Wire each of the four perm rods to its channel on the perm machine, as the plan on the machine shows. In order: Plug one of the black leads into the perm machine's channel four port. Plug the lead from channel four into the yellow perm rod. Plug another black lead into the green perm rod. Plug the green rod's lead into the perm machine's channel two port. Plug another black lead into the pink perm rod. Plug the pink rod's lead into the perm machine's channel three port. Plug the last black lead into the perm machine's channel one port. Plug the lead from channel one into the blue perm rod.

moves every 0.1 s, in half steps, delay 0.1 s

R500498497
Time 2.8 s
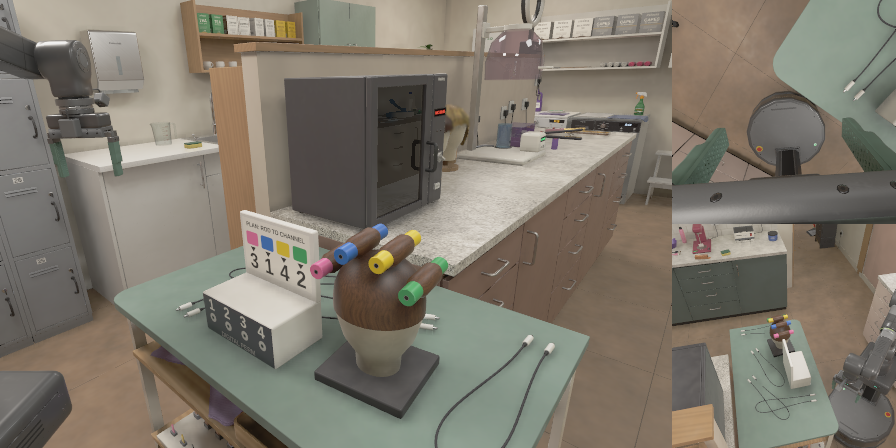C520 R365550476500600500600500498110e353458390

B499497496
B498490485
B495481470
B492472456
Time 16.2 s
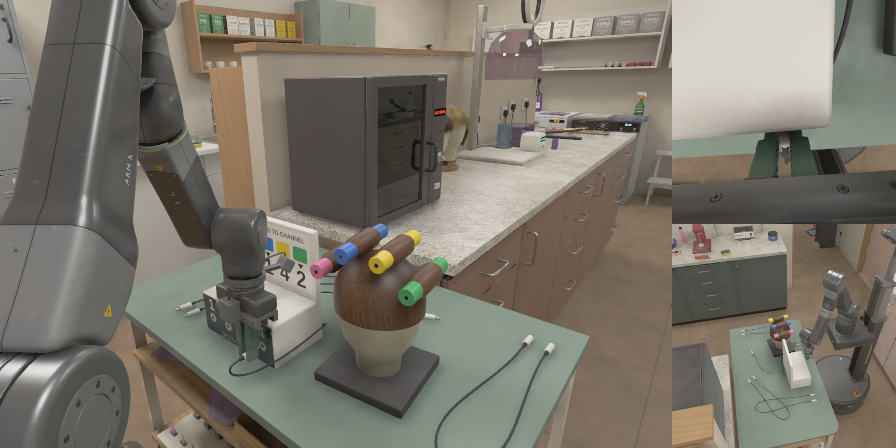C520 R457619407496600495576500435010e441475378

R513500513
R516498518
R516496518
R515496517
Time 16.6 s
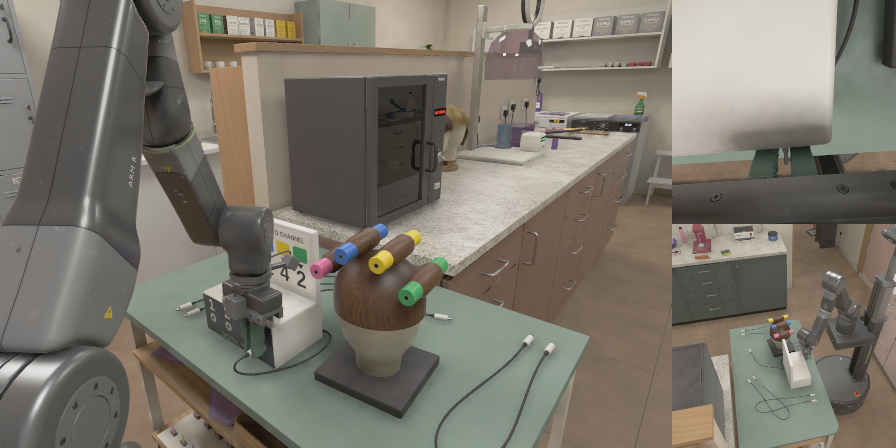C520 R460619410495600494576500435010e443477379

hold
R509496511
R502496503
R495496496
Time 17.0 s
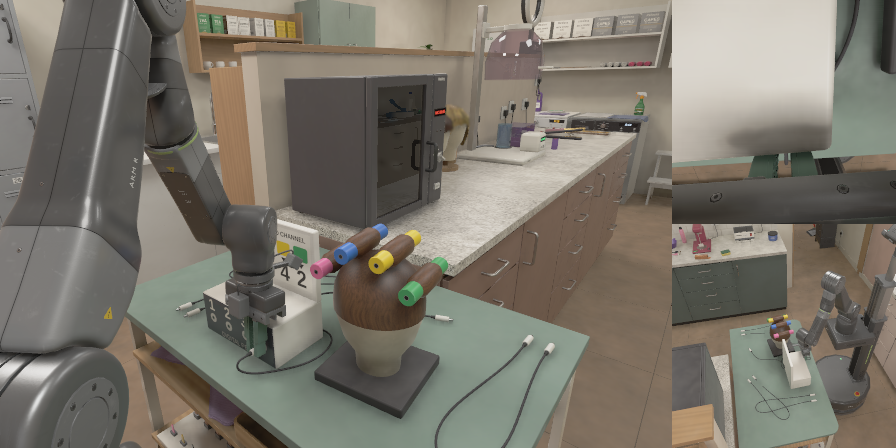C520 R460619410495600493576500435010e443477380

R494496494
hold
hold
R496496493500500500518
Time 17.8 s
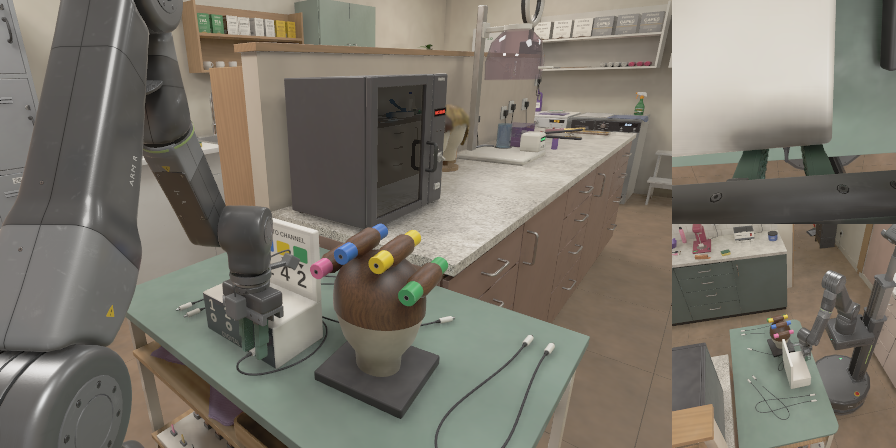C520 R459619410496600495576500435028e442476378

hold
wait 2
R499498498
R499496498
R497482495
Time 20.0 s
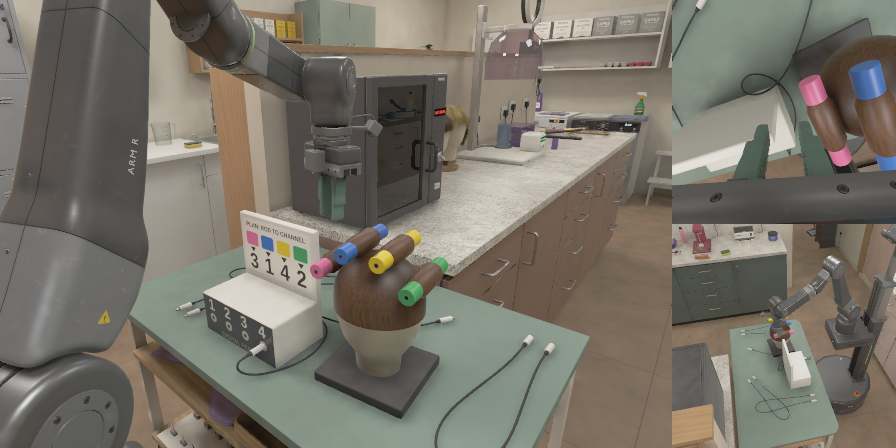C520 R499563433497600498556500417028e455468363

R598562524502514496500
R591572517502514496500
R587580511502514496500
R585586508501514497500
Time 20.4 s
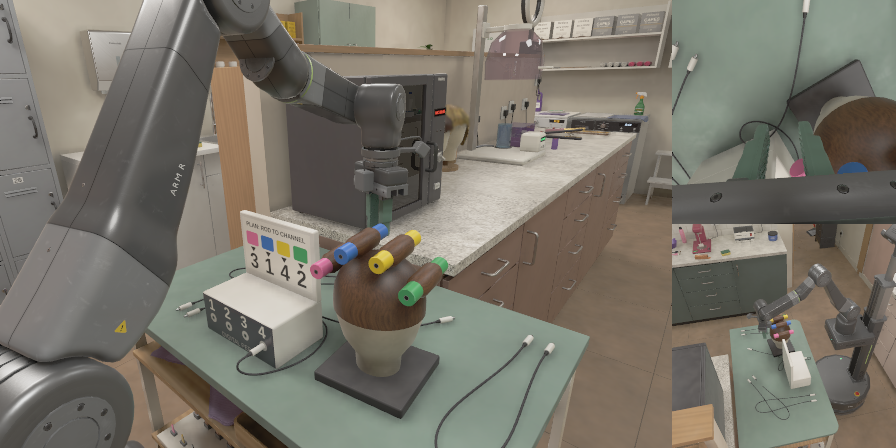C520 R520576440498600499546500411028e468479375

R583586505501512497500
R583586505503512498500
R580586504503510498500
R576584504501508497500
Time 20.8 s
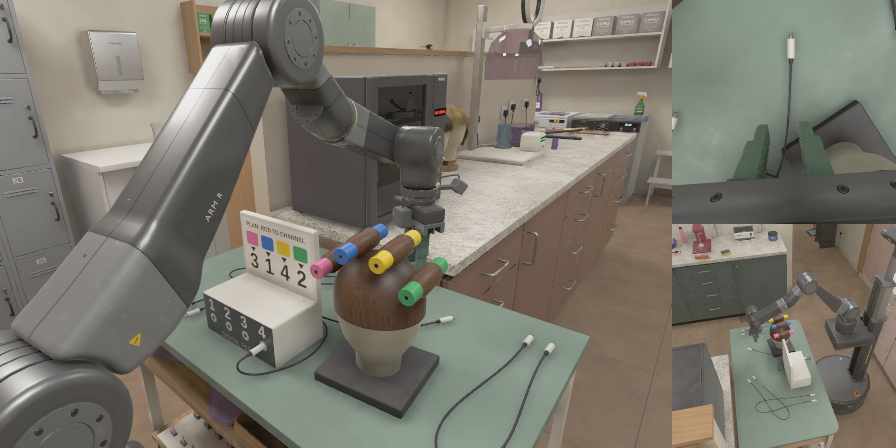C520 R539595442499600500537500407028e482493384

R566580504501508497500
R540564501
R516544499502502499500
R503518501
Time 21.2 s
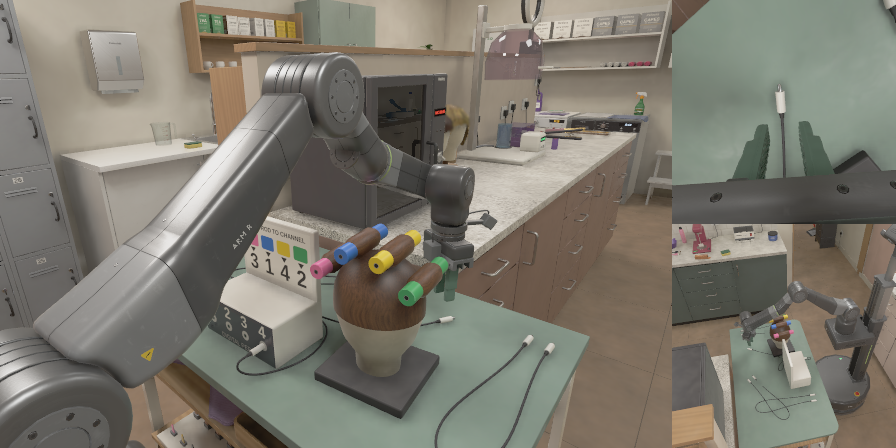C520 R553612443499600500532500405028e492508389

R499504498
hold
hold
R499512503500502500500
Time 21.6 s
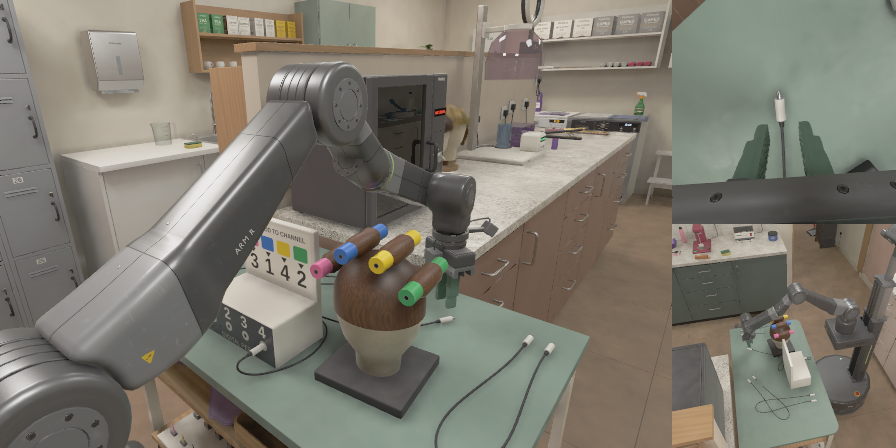C520 R554615443500600500532500405028e493510390

R500526504
R501544506
R502550503
R501542502
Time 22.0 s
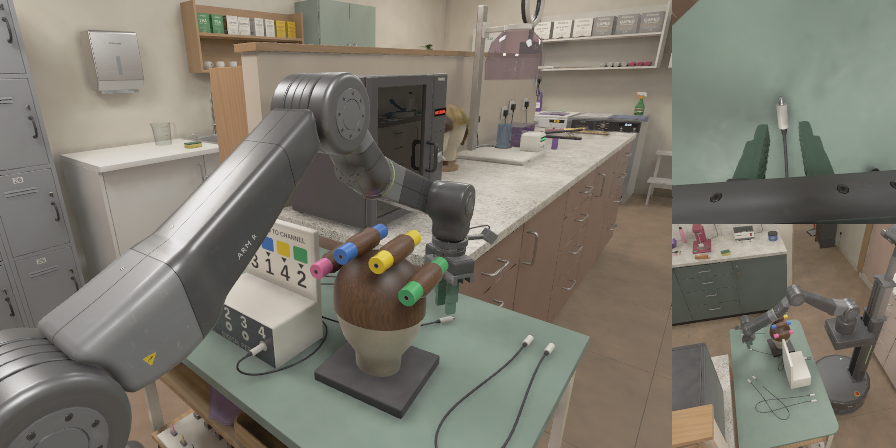C520 R554620444500600500531500405028e494514392

R500526500
R499512498
hold
hold
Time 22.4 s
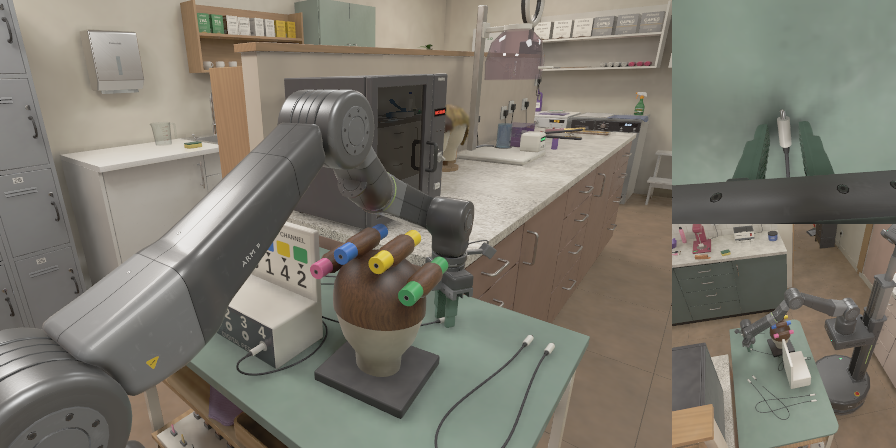C520 R554627444500600500531500405028e496518393

R499498498500500500472
hold
hold
hold
hold
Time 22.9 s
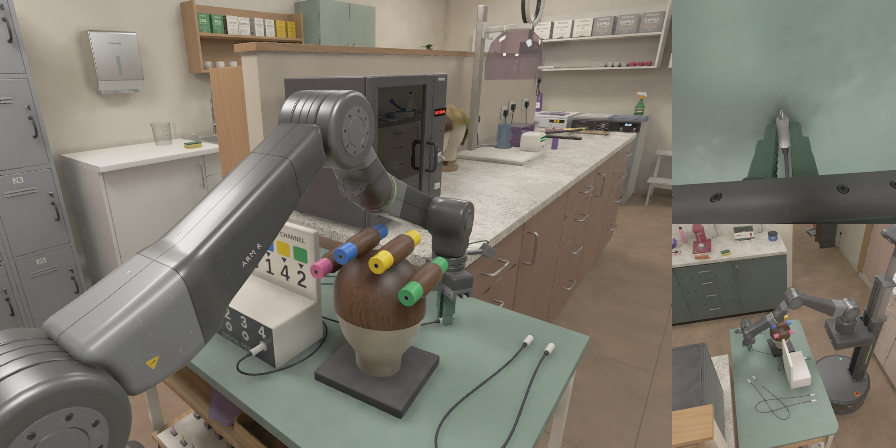C520 R554627444500600500531500405010e496518393

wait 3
R497480499
R493460500
R477432505
R459414509
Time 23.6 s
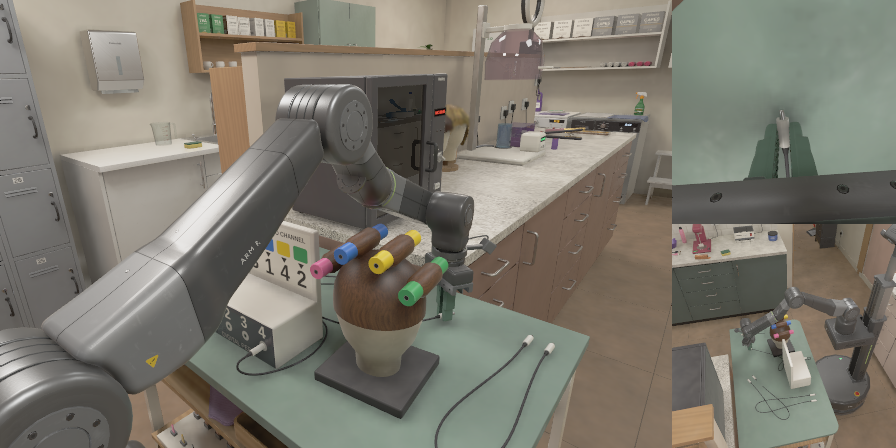C520 R554623444500600500531500405010e495515392

R437410516500494500500
R421416521500486500500
R413420524500480500500
R414420521500474500500
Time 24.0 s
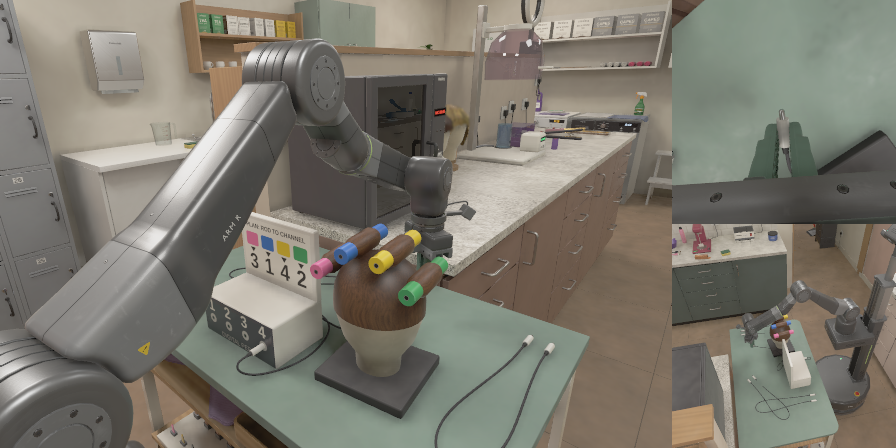C520 R541605448500600500536500407010e484501390

R414420514500470500500
R414418506500466500500
R414418495500466500500
R415420480500466500500
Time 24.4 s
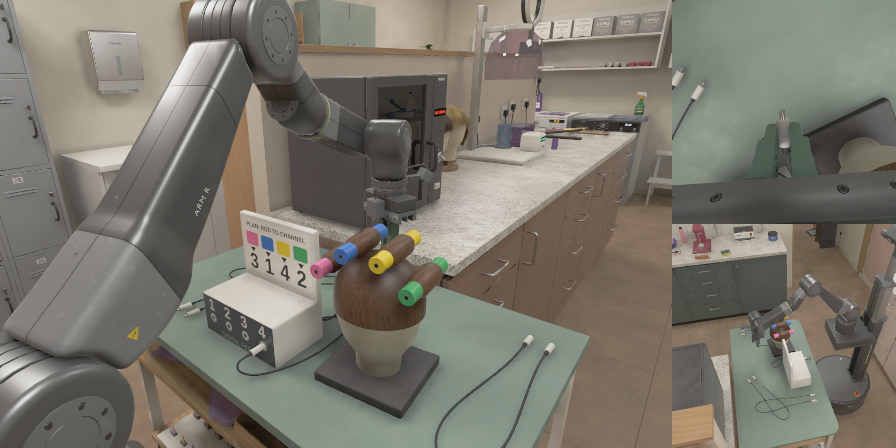C520 R522588452501600501556500417010e471488385

R419424461500466500500
R426428445500468500500
R430436430500472500500
R433446419500476500500
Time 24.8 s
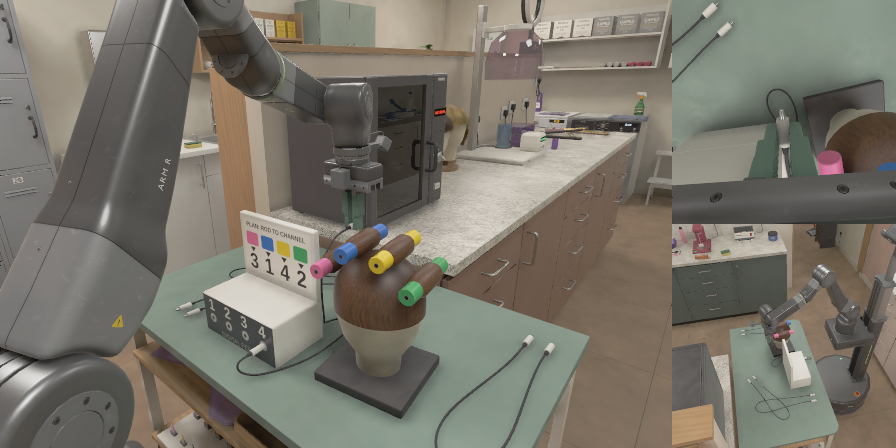C520 R505571444501600501575500434010e459474372

R432460410500484500500
R432474406
R432494406498498501500
R435512404
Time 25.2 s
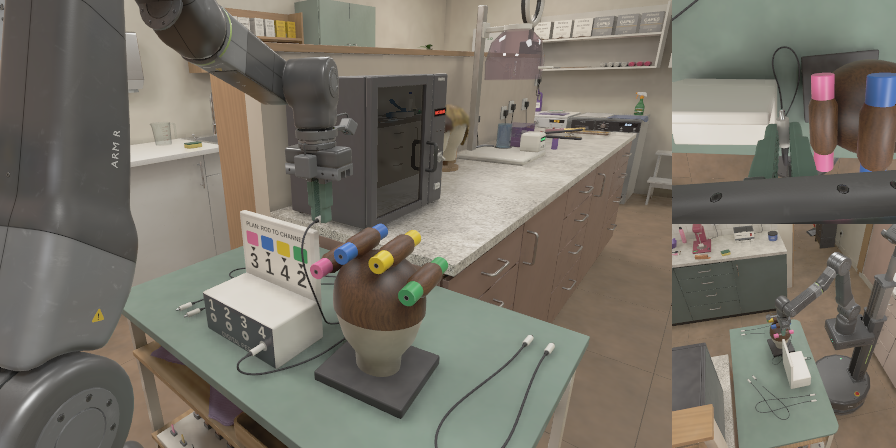C520 R492563428502600502582500443010e448462352

R455522398
R483524393
R521518395
R554510402
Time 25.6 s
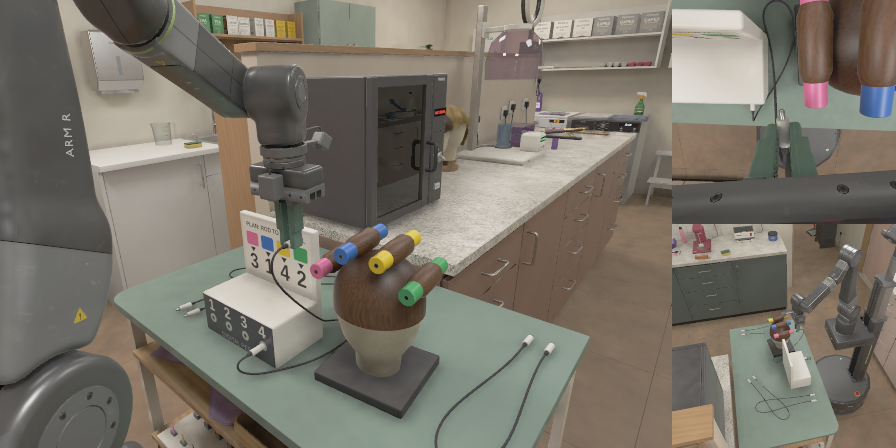C520 R480566404501600502583500444010e442457335

R575504413
R585502421
R584500438
R576498459
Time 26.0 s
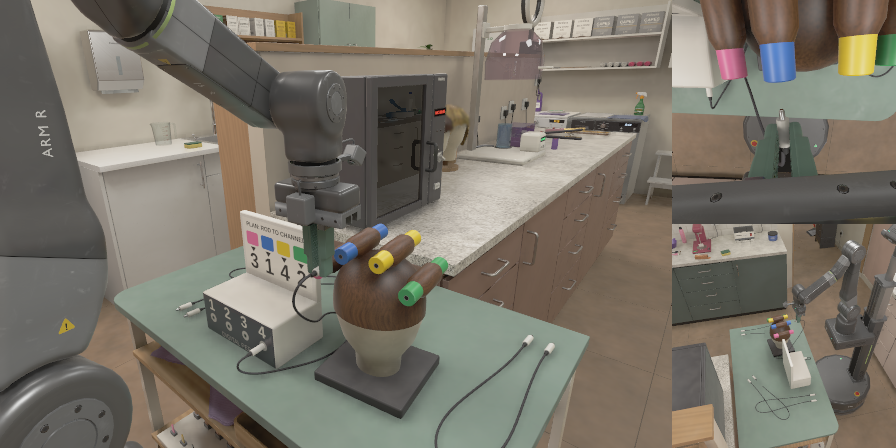C520 R492568386501600502583501444010e443456327

R556498488
R535500511
R516500514
hold
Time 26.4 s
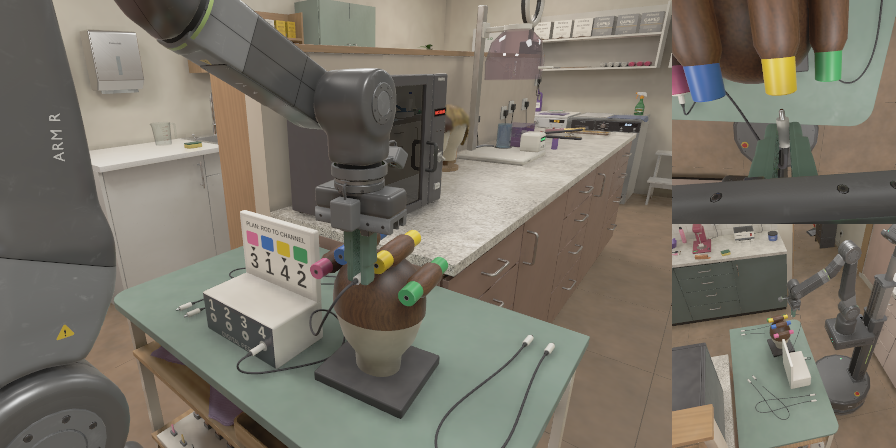C520 R507568380501600501583500444010e448457330

hold
hold
R503498505
R508498509
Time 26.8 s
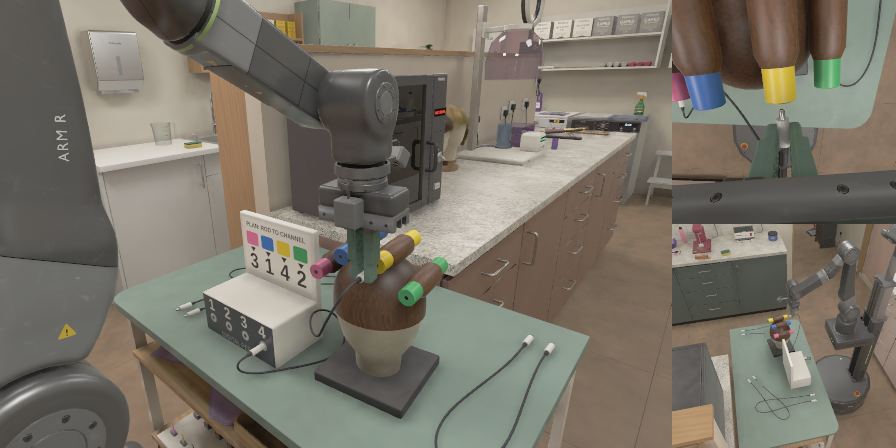C520 R507568381501600501583500444010e448457331

R510498513
R510498515
R510500515
R511500517
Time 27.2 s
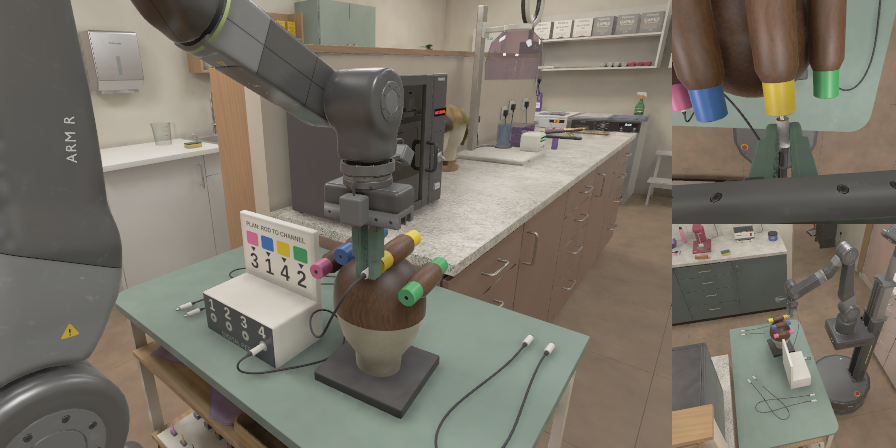C520 R509568383501600501583500444010e450458333

R513500518
R513500518
hold
hold
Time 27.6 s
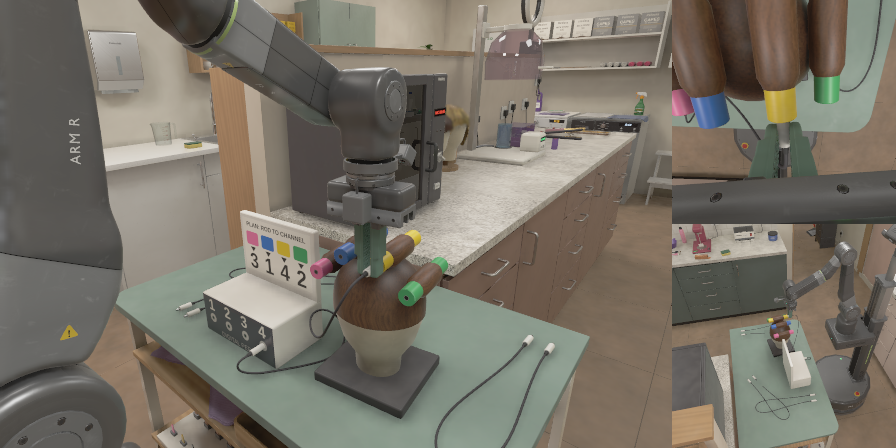C520 R510568384500600500583500444010e452458335

R503500505
R499500498
R498500497503500498500
hold
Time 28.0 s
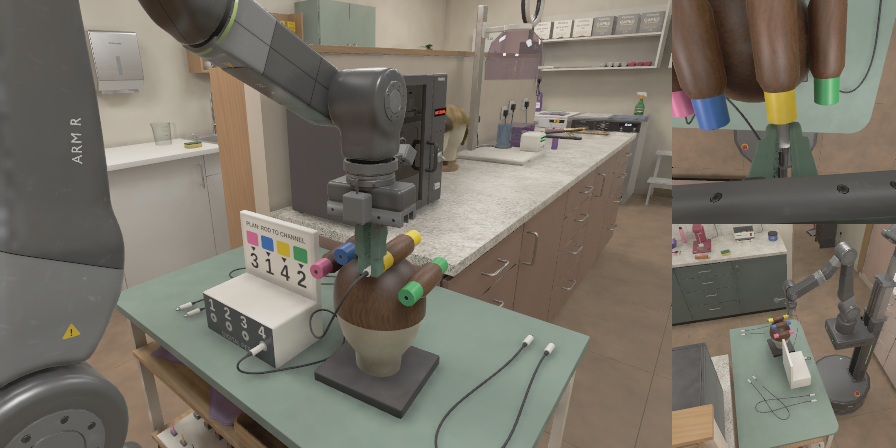C520 R510568385501600501583500444010e451458334

hold
hold
hold
R498500497
hold
hold
R497500495500500500518
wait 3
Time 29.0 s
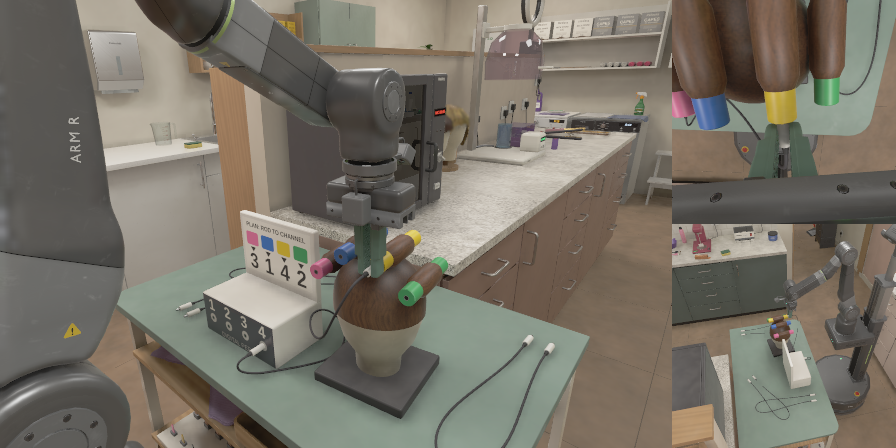C520 R510568385501600502583500444010e450458334

R498500497
hold
hold
hold
